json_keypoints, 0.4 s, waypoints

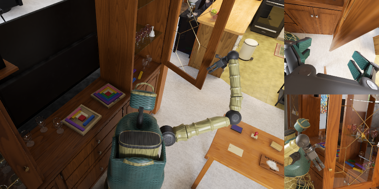R 619 -622 1227, 38 38 -85, 70 -71 -1, 112. Base. Camera -870 68 2307, 71 -5 -70, 1 -100 8
{"arm": {"points": [573.5, -667.6, 1328.6, 572.3, -575.3, 1227.5, 664.9, -669.3, 1226.6]}, "base": [0.0, 0.0, 0.000]}

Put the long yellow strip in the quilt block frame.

{"arm": {"points": [565.4, -632.1, 1330.5, 592.7, -539.7, 1233.2, 637.1, -663.1, 1218.0]}, "base": [-0.1, 0.0, 0.000]}
